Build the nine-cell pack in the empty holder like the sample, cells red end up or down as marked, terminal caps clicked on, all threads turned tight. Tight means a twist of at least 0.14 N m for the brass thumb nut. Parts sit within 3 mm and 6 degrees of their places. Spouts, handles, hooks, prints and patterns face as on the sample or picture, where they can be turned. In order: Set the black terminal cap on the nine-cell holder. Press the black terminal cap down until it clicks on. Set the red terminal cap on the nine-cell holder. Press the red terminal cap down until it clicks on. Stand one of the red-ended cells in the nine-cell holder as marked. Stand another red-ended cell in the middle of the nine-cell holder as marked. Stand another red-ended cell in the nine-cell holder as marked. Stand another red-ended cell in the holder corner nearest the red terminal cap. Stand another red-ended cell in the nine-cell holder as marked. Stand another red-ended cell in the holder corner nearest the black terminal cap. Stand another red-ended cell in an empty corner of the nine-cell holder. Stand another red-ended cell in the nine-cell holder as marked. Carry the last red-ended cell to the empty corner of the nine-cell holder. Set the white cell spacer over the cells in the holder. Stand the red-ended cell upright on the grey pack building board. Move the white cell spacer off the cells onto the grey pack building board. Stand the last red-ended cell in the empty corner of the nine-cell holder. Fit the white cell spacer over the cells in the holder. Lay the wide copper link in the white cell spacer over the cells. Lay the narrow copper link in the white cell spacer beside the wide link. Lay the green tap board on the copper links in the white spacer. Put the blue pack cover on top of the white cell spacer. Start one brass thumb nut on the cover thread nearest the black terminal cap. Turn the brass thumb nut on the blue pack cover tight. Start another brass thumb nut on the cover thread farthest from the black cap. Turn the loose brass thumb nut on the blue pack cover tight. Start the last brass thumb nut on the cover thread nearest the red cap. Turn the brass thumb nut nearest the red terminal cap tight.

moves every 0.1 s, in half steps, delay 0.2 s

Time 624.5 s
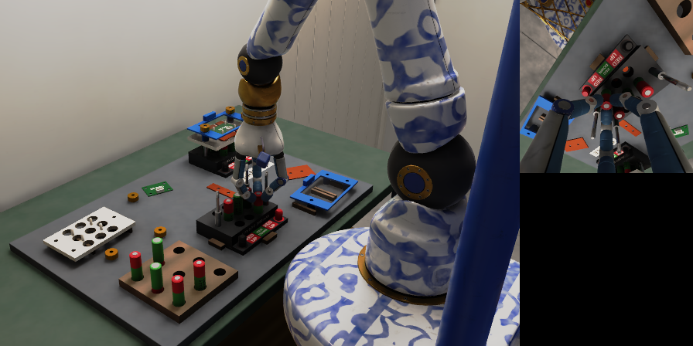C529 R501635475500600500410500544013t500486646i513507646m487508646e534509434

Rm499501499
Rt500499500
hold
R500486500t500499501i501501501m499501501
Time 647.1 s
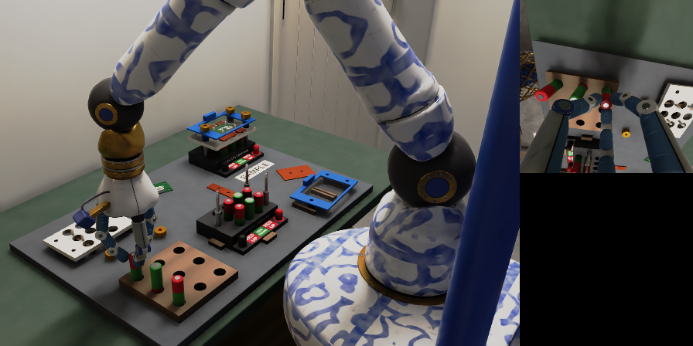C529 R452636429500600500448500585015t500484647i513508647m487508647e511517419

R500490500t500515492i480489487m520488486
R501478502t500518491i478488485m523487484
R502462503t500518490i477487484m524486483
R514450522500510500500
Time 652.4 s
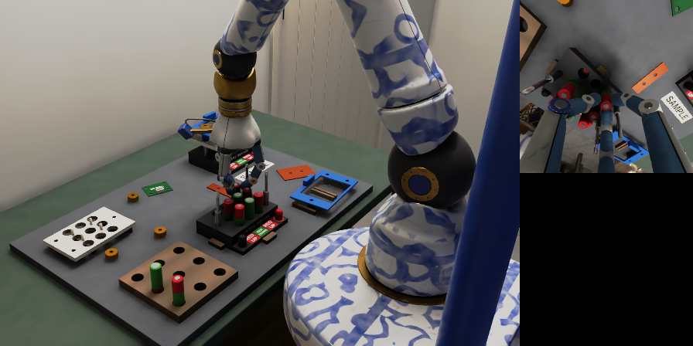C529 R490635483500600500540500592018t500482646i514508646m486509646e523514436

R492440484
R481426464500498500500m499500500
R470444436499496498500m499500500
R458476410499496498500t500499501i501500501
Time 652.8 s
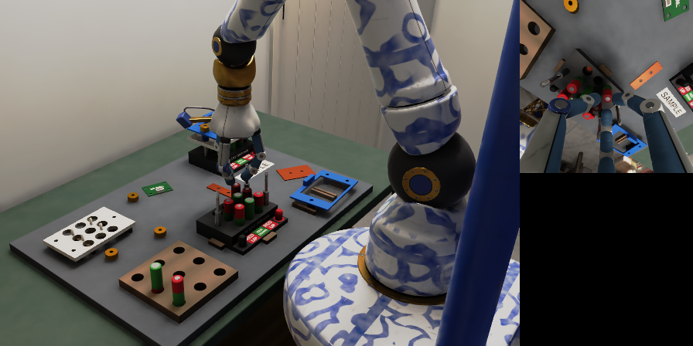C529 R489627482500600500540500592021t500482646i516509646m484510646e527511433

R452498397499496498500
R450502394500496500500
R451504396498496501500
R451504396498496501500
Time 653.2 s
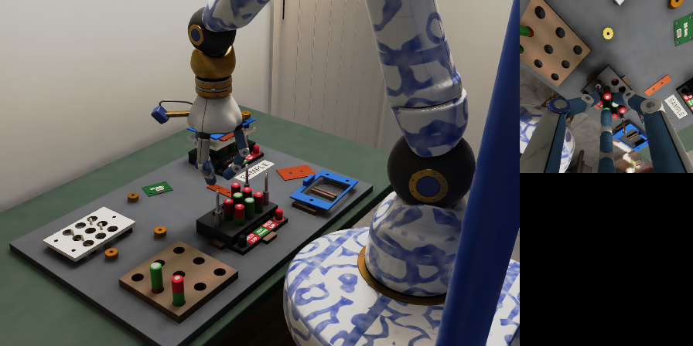C529 R481620464500600500537499593023t500480647i517510647m483510646e532508424

R451506396498496501500
R451506396498496501500
R454514404500496500500
R460522416500496500500
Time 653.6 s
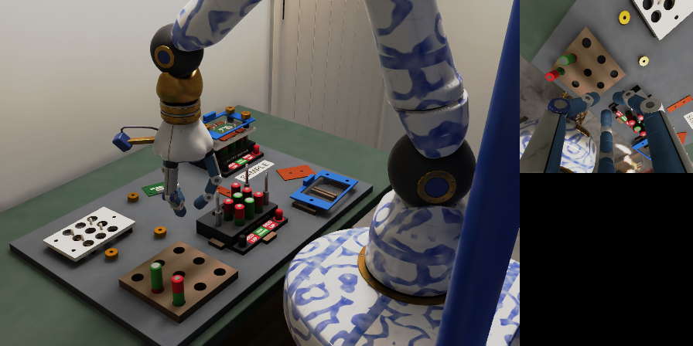C529 R470621441500600501534500594023t500480647i517510647m483510646e530508418

R474526445
R489524476
R497518492
R499512498
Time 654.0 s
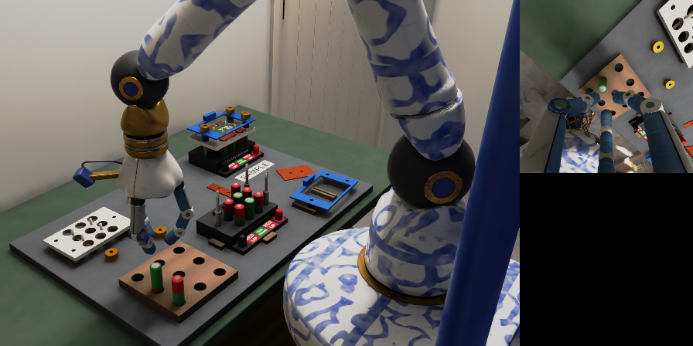C529 R461626423500600501532499595023t500480647i517510647m483510646e522511413

R499508498
hold
hold
hold
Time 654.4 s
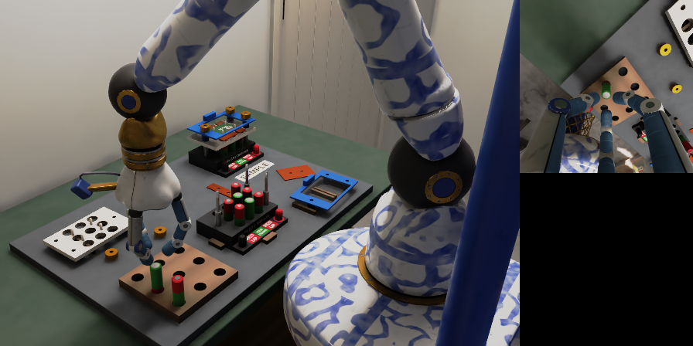C529 R461628422500600501532499595023t500480647i517510647m483510646e521511413

R500510500t500497500i502502500m498502500
R500522500497498499500
R500528500m498501500
R498526501500500500500
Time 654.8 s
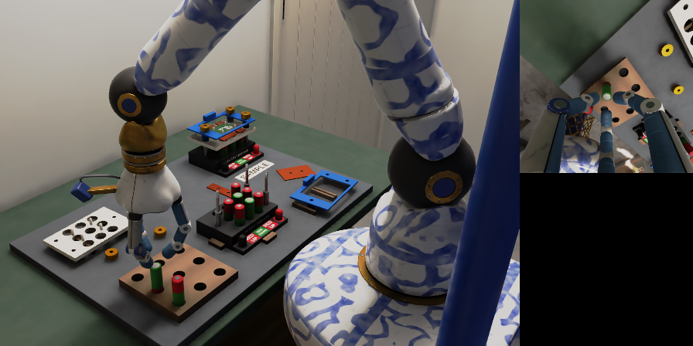C529 R461631422500600500531500595026t500478647i518511647m482511646e520512413

R500520500
R500516500
hold
R500502500
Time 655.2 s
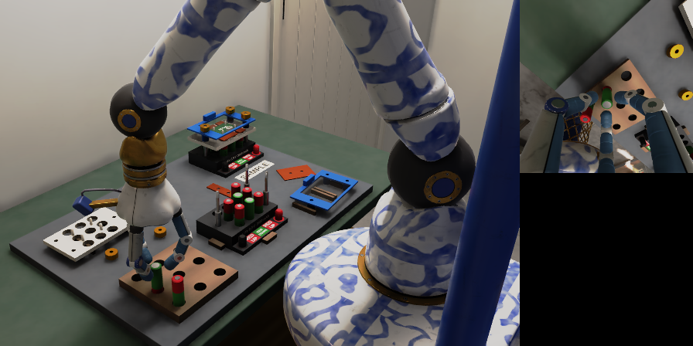C529 R461635422500600500531500595028t500477647i519511647m481511646e517514413

hold
hold
Rt500504500i497498500m502499500
Rt500506500i495497500m504498500
hold
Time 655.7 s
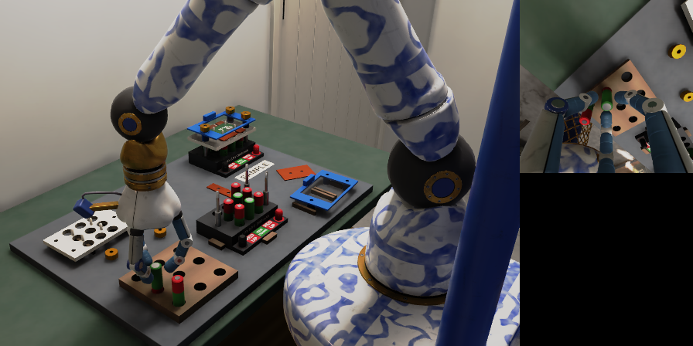C529 R461636422500600500531500595028t500478647i519511647m481511646e516514413

Rt500506500i495497500m504498500
Ri496497500m504498500
Rt500503499i496498498m503498499
Rt500508495i489493493m511494494
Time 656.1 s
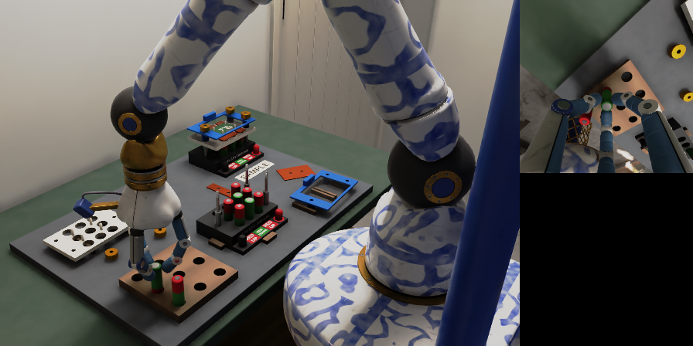C529 R461636422500600500531500595017t500484647i514508647m485509647e516514413

Rt500513493i483490489m516491490
R500498500t500512494i485492491m515492491
R500494500t500515492i480489488m519489488
R500486500t500517490i478488485m522488485
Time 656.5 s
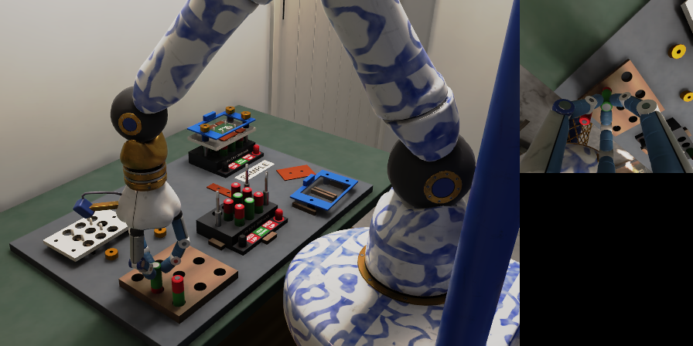C529 R461636422500600500531500595012t500487646i512507646m487508646e516514413

R501472502
R503458505t500517491
R510440522i477487484m522487485
R520428545t500517490m523487484
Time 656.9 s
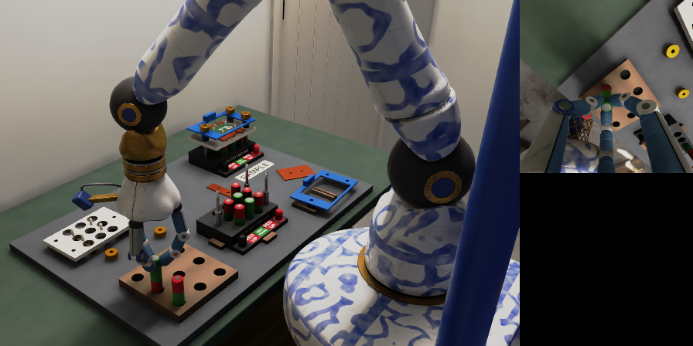C529 R461630422500600500531500595011t500487645i512507646m487508645e520512413

R531436570500502500500
R541452588500504500500m523487485
R543462596501506497500
R545464598
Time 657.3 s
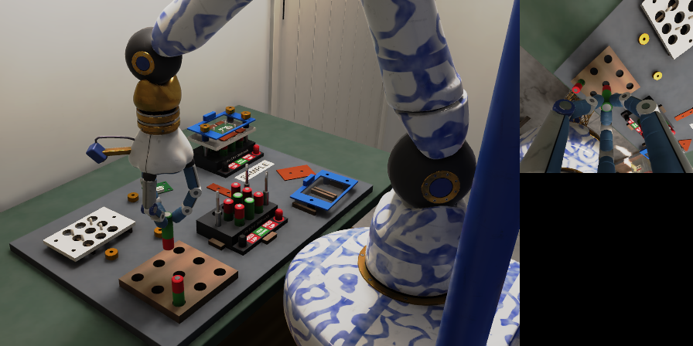C529 R467617436499600499533501595011t500487645i512507646m487507645e532507417

R542466597500504500500
R543466599500504500500
R544466600502504499500
R543472596502504499500
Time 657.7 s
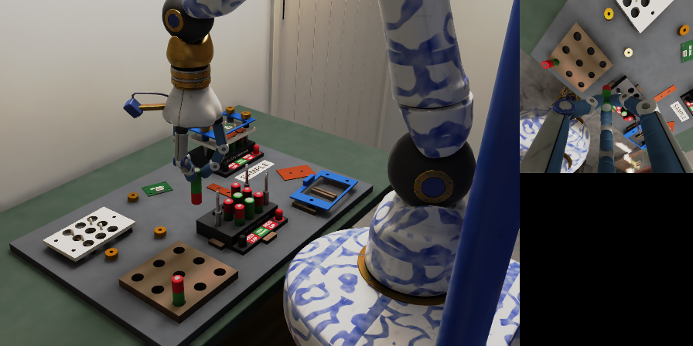C529 R477609458500600499536501593011t500487645i512507646m487507645e537506421

R537508583502504499500
R529548567502504499500
R516576540
R505586511
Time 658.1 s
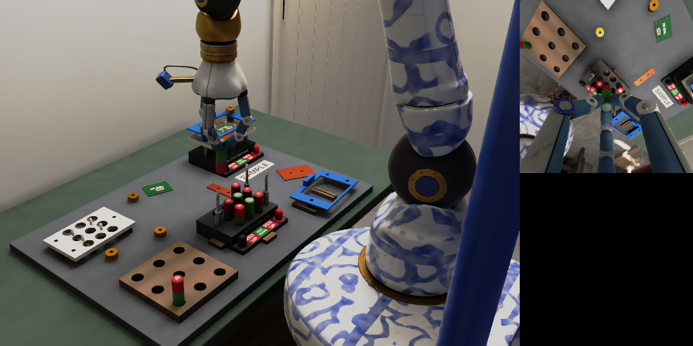C529 R485609475500600499538501592011t500487645i512507646m487507645e537506424

R502566499
R501538497
R500518500
R500510500e489504498
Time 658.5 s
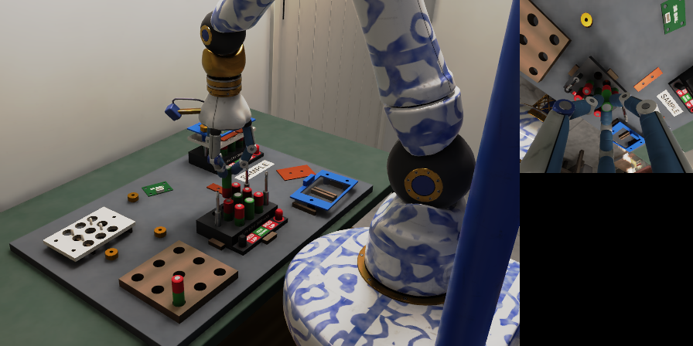C529 R486624478501600500539500592011t500487645i512507646m487507645e528510430

R499508498
R499504498
hold
hold
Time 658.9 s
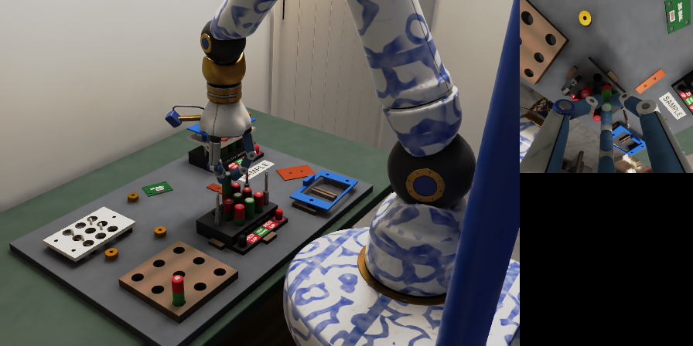C529 R486627478500600500539500592011t500487645i512507646m487507645e526511430

hold
R500502500
R500506500
R499510498
R499512498
R500510500t500517491i477488485
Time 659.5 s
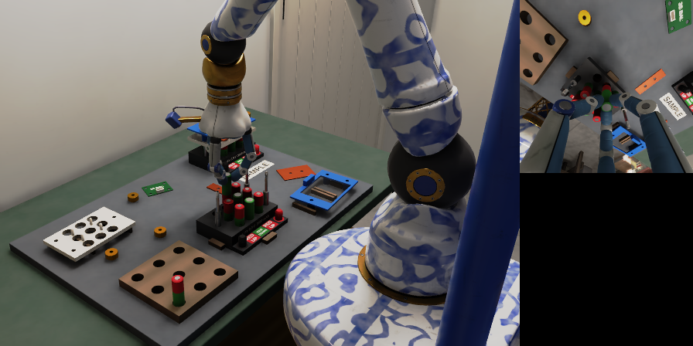C529 R486627478500600500539500592011t500487645i512507646m487507645e525511430

R500510500
R500510500
R500510500
R500510500
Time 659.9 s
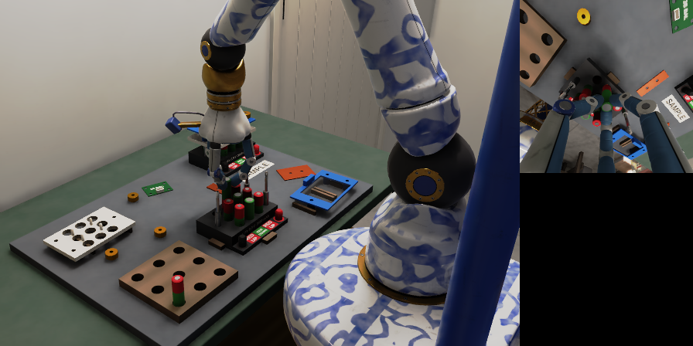C529 R486630478500600500539500592011t500487645i512507646m487507645e524512431

R500512500t500516491i478489485m522488485
R500512500
R500510500
R500510500
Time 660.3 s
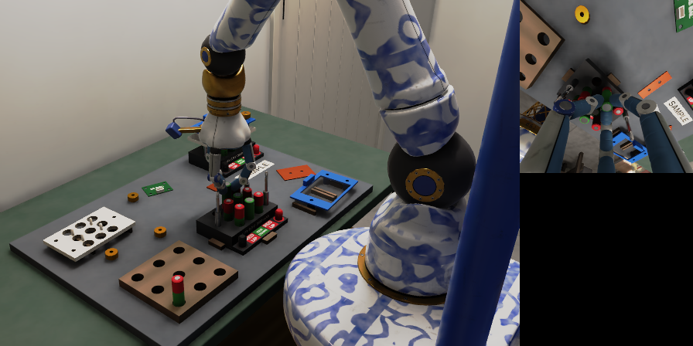C529 R486633478500600500539500592011t500487646i512507646m487507645e522513432

R500510500
R500508500
R500504500
hold
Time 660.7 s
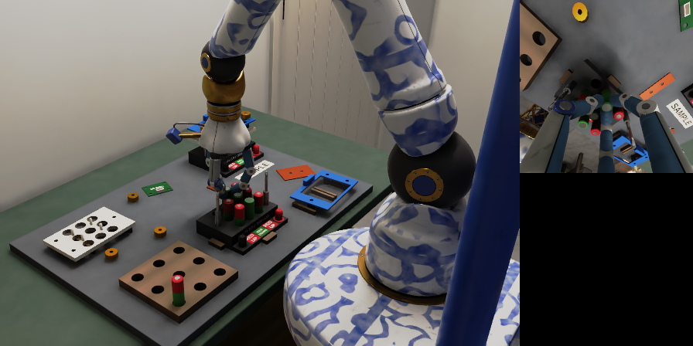C529 R486635478500600500539500592011t500487646i512507646m487507645e521514433

hold
Rt500510495i485492492m515492492
Rt500502499i496498498m504498498
R500502500t500499500i501500500m499500500
Rt500499500i501501500m499501500
Rt500498500i501501500m498501500
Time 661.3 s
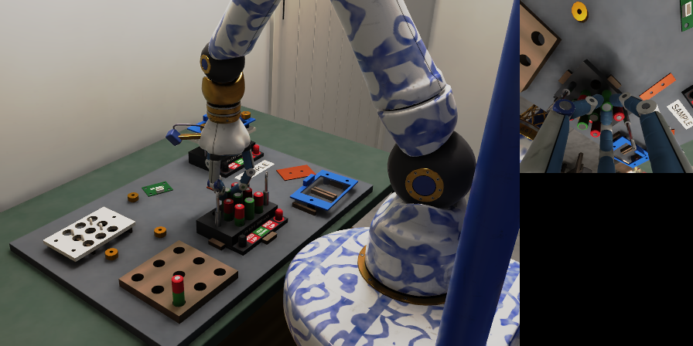C529 R486635478500600500539500592012t500487646i512507646m487508646e521514433

Ri501501500m498501500
Rt500498499
Ri501501499m497501500
hold
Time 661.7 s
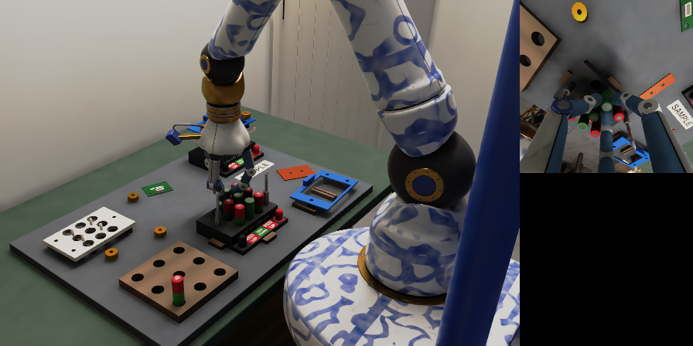C529 R486635478500600500539500592016t500484646i514508646m486508645e521514433

Rm496502501
R502496499
R502480499
R501456497
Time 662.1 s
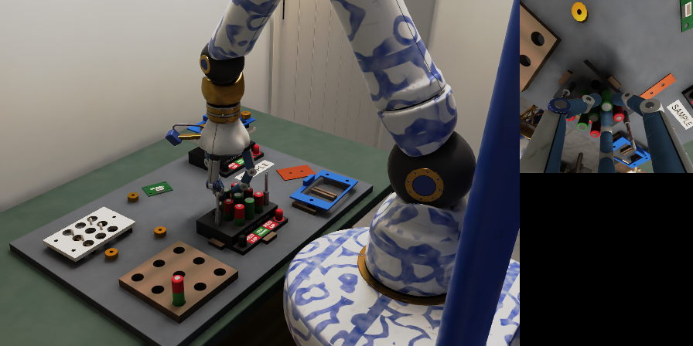C529 R486635478500600500539500592018t500483645i515509645m485509645e521514433

R497430488t500499501i501501501m501500501
R493426471500498500500t500498501
R485452436
R478484407499496498500
